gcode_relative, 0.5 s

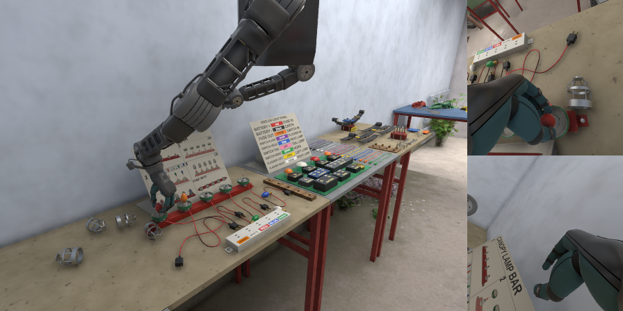R 319 -274 327, 57 10 -81, 80 15 58, 16, tips 15 25 125, 15 69 126, 7 44 74, -10 40 66. L 433 72 83, 31 -14 -94, 86 -38 34, 20, tips 15 -27 125, 23 -63 125, 6 -62 125, -10 -43 55. Base. Camera 189 993 588, -4 -95 -32, -100 5 -2

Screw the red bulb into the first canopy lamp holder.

T2 G91 G1 X0.9 Y-2.4 Z0.5 A0.1 B-0.1 C46.9 S35.6
T2 M100 (thumb) 0.0 10.2 0.0
T2 M100 (index) 0.1 -8.0 0.8
T2 M100 (middle) 0.0 -10.7 0.6
T2 M100 (ring) 0.0 2.6 6.6
